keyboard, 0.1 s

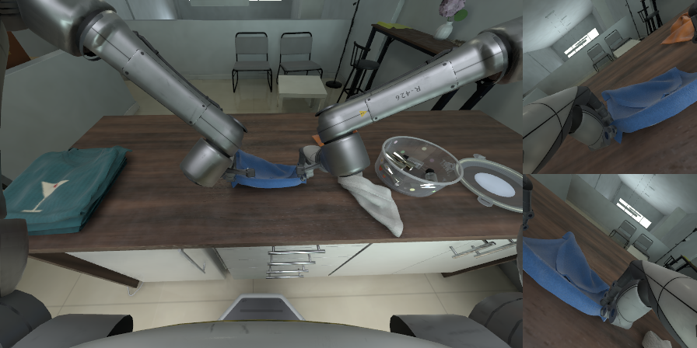R 137 442 385, -4 100 7, -11 -8 99, 0, tips 16 36 134, 24 50 134, 8 51 135, -11 51 131. L -94 442 367, 3 100 8, 5 8 -100, 0, tips 19 -49 130, 19 -66 135, 6 -61 134, -11 -59 131. Base. Head 0 49. Camera 1378, 0 75 66, 100 0 0

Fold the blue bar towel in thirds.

L> r1
